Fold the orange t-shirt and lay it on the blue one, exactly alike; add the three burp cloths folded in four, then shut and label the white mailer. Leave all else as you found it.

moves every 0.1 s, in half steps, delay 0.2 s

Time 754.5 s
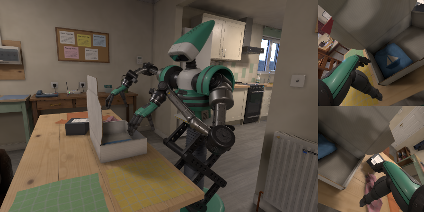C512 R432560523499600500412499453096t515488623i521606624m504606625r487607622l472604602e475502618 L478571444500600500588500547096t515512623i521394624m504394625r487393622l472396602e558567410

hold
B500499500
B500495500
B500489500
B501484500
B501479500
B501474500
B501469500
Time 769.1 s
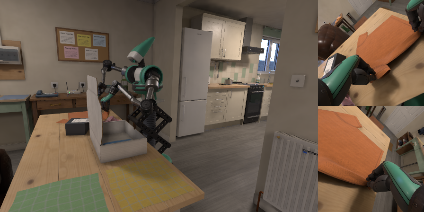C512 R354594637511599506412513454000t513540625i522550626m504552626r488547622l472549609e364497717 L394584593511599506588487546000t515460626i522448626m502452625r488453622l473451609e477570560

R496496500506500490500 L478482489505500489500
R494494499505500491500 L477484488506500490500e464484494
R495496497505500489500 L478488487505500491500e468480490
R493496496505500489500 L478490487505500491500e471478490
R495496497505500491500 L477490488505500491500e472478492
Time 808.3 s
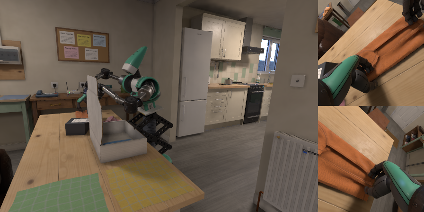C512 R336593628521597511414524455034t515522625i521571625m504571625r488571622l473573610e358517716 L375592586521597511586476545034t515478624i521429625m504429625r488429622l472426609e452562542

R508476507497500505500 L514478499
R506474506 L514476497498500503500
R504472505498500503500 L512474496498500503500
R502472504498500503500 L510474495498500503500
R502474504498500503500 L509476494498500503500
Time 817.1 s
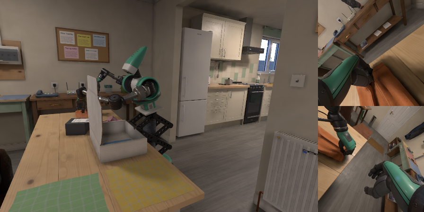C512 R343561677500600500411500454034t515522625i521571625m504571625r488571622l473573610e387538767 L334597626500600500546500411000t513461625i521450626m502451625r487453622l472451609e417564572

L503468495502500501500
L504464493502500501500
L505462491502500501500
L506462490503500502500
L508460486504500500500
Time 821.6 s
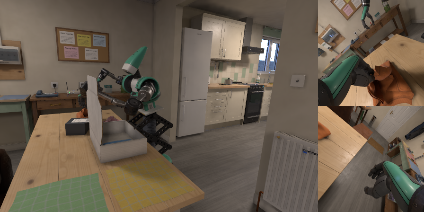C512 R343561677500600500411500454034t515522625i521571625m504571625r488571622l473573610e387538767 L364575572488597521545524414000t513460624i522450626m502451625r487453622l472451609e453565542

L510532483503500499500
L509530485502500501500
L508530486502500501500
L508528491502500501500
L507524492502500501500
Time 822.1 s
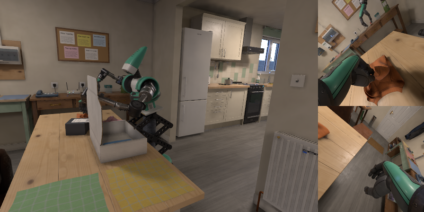C512 R343561677500600500411500454034t515522625i521571625m504571625r488571622l473573610e387538767 L367584567488597523545526415000t513460624i522450626m502451625r487453622l472451609e458569542

L503514495
L501504498
hold
hold
hold
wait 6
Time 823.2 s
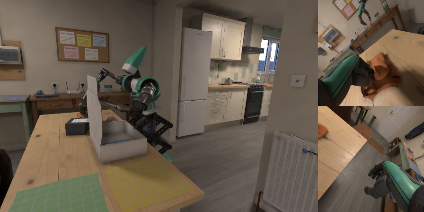C512 R343561677500600500411500454034t515522625i521571625m504571625r488571622l473573610e387538767 L368588565487596524545527415000t513460624i522450626m502451625r487453622l472451609e460570542

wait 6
L501500498t506467483i497519491m503508496r500497500l500498501
Lt504487494i499503498m502497499r500492500l498489501
L501502498t502509499i499487500m501483501r499483500l499483501
L502502497t502517500i499482499m501479501r500482500l500482500
Lt502521501i499481499m501482500r500488500
L501500498t501513501i500488499m501492499r501491500l501493499
L501502498t500504500i500496500m500499499l501496499
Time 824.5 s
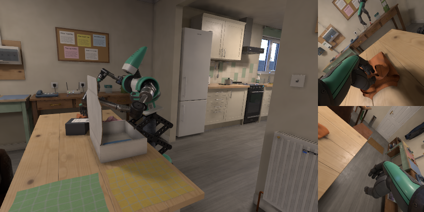C512 R343561677500600500411500454034t515522625i521571625m504571625r488571622l473573610e387538767 L368589565487596524545527415012t515465623i521440626m503437626r487439622l471436610e461571542

L501500498t500499500i500501500
L501490498497500498500
L499482502490500497500
L498478503489500495500
L498478503490500494500
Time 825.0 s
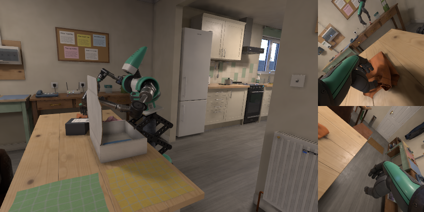C512 R343561677500600500411500454034t515522625i521571625m504571625r488571622l473573610e387538767 L368588564488597522545525414032t515477624i521430625m504430625r488430622l472428609e460570542

L496476502490502494500
L496478502490502494500
L496478502489500495500
L496480502489500495500
L499486502493500496500e492482498
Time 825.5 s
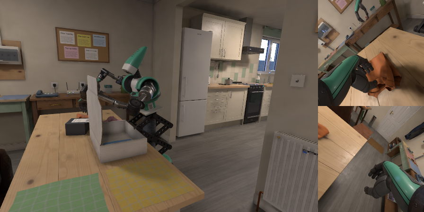C512 R343561677500600500411500454034t515522625i521571625m504571625r488571622l473573610e387538767 L367582565494599512546514412032t515476624i521430625m504430625r488430622l472428609e456566541

hold
hold
hold
L500500500500492500500
L502500501500484500500
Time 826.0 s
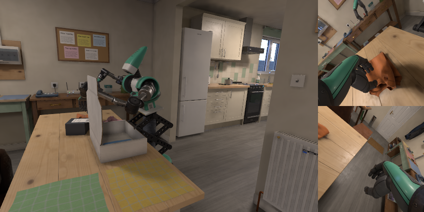C512 R343561677500600500411500454034t515522625i521571625m504571625r488571622l473573610e387538767 L367580565496600508546509412032t515476624i521430625m504430625r488430622l472428609e454563541

L502500501498478499500
L502498501499476497500
L502500501499474497500
L502502501498472499500
L503502499498470499500
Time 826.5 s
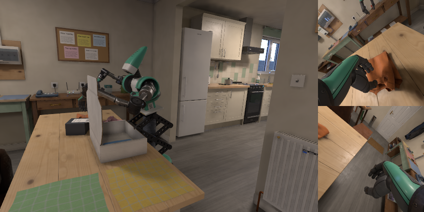C512 R343561677500600500411500454034t515522625i521571625m504571625r488571622l473573610e387538767 L367580565496600506561508421032t515476624i521430625m504430625r488430622l472428609e458563540

L502502501499468497500
L502504501499468497500
L502504501498466499500
L500504500498466499500
L500504500498464496500
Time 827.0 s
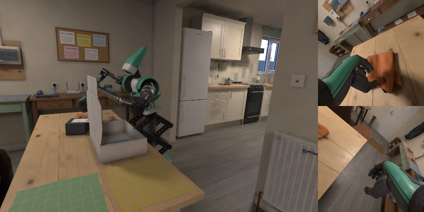C512 R343561677500600500411500454034t515522625i521571625m504571625r488571622l473573610e387538767 L367581565496600504581505442032t515476624i521430625m504430625r488430622l472428609e464563538

L502506501498464496500
L502506501499464497500
L503508499499464497500
L501508498497462498500
L500508500497462498500
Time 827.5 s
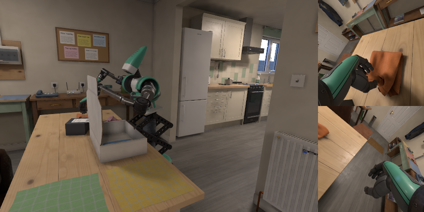C512 R343561677500600500411500454034t515522625i521571625m504571625r488571622l473573610e387538767 L368582565498600502596502473032t515476624i521430625m504430625r488430622l472428609e468562537

L500508500499464497500
L500510500501466498500e496498500
L500514500500466500500
L500516500498466499500
L502516501498468499500
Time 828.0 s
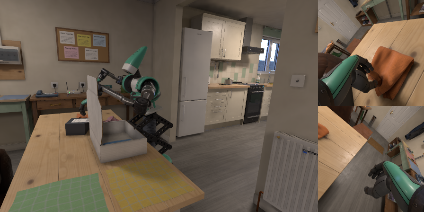C512 R343561677500600500411500454034t515522625i521571625m504571625r488571622l473573610e387538767 L368585564500600500600500507032t515476624i521430625m504430625r488430622l472428609e469562537

L502518501500472500500
L500520500500478500500
L500518500500488500500
L500518500500496500500
L502520501
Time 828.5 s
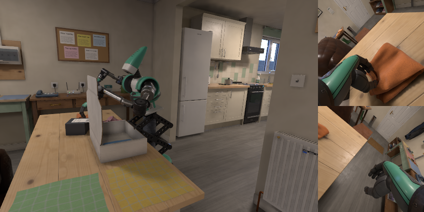C512 R343561677500600500411500454034t515522625i521571625m504571625r488571622l473573610e387538767 L368590564500600500595500532032t515476624i521430625m504430625r488430622l472428609e467565538

L502520501
hold
hold
hold
L500500500
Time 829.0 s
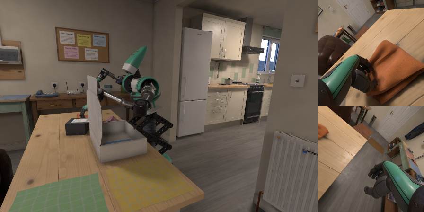C512 R343561677500600500411500454034t515522625i521571625m504571625r488571622l473573610e387538767 L368594564500600500594500533032t515476624i521430625m504430625r488430622l472428609e468566539

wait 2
L500502500
hold
L500502500
L500504500
hold
L502504501
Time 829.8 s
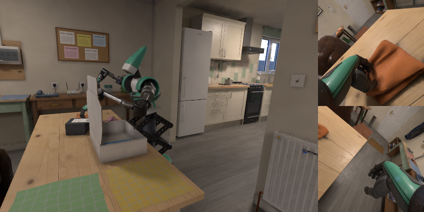C512 R343561677500600500411500454034t515522625i521571625m504571625r488571622l473573610e387538767 L368595564500600500594500533032t515476624i521430625m504430625r488430622l472428609e468566539

hold
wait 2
Lt500506500i500494500m500495500r500495500l500494500
Lt500513500i500487500m500488500r500489500l501492500
Lt500521500i500480500m500480500r500487500l500484500
Lt500526499i500474499m501475499r500485500l500486499
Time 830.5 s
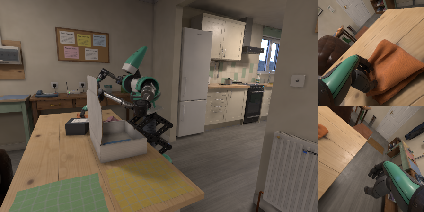C512 R343561677500600500411500454034t515522625i521571625m504571625r488571622l473573610e387538767 L368595564500600500594500533033t515477624i521429625m504429625r488429622l472427609e468567539

L500502500t500524498i500477498m501477498r500487500
Lt500517497i500483497m501484498
Lt500506499i500493499m500492499r500497499l500497499
Lt500484502i500510502m499507501r500503499l500500501
L502500501t501467502i500521503m499514502
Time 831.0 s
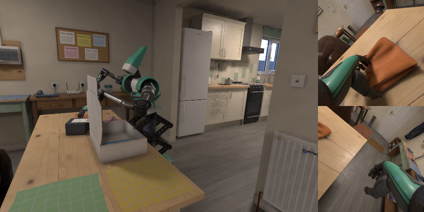C512 R343561677500600500411500454034t515522625i521571625m504571625r488571622l473573610e387538767 L368596564500600500594500533094t515508623i521399624m505399623r488408622l472409608e468567539

Lt500493501i500509501m500507502r500499500l500498500
Lt500500499i500502500m500502501r500498500l500499500
L502502501t500491499i500508500m500507500r500504500l500504501
Lt501479498i500513500m500510500r500508500l500507501
Lt501485499i500510500m500508500
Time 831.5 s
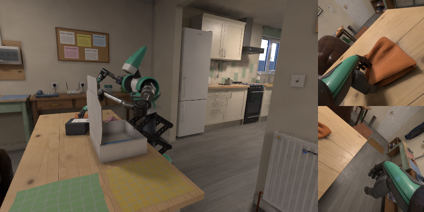C512 R343561677500600500411500454034t515522625i521571625m504571625r488571622l473573610e387538767 L368596564500600500594500533070t515493625i521410625m504406625r488409621l472407608e468567539

Li500506499m500506500r500508500l500507500
L502502501t499500500i500505500m500506500r500509500l500508500
Lt499502501i500504500m500505500
Lt499502501r500505500l500505500
L503502499m500502500r500503500l500504500
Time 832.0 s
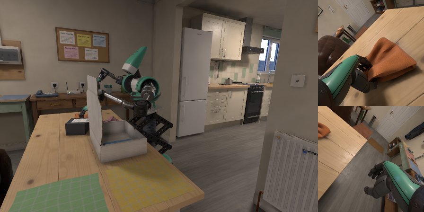C512 R343561677500600500411500454034t515522625i521571625m504571625r488571622l473573610e387538767 L368596565500600500594500533043t516477623i521421625m504417625r488421621l472419609e468567539

Lm500502500r500503500
hold
Ll500501500
hold
Lt500501500l500501500
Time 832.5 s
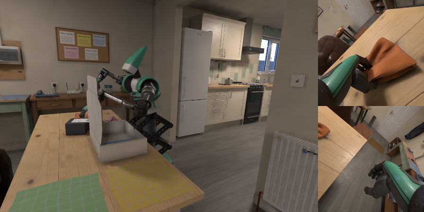C512 R343561677500600500411500454034t515522625i521571625m504571625r488571622l473573610e387538767 L369596565499600500594501533043t515479624i521423625m504420625r488427621l472425609e469567539

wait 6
L502490501
L502478501
L500470500m500501500
L498468499r500501500
L498464499
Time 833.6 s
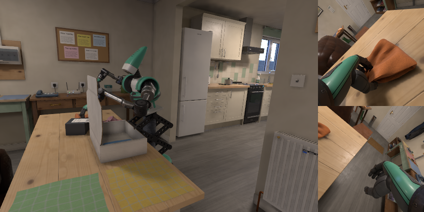C512 R343561677500600500411500454034t515522625i521571625m504571625r488571622l473573610e387538767 L369593565500600500594500533043t515480624i521424625m504421625r488427621l472426609e468566539

L500462500
L501462498498502499500t500507500i500495500m500498500r500490500l500491500
L502462497499504497500t500513500i500490500m500492500r500486500l500485500
L505462491500506500500t500517500i500485500m500487500r500484501l501485499
L508464486500508500500r500487500l501491499
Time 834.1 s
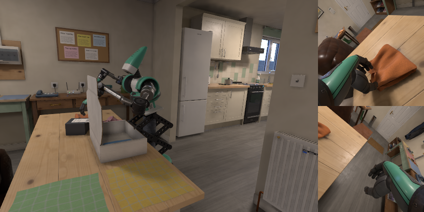C512 R343561677500600500411500454034t515522625i521571625m504571625r488571622l473573610e387538767 L369583564500600500595500532047t515483624i521422625m504421625r488424621l472421610e466564538

L510466480500508500500l500496499
L511468478500506500500l500497499
L511470478500506500500l500498499
L512474477500506500500
L511478478500506500500
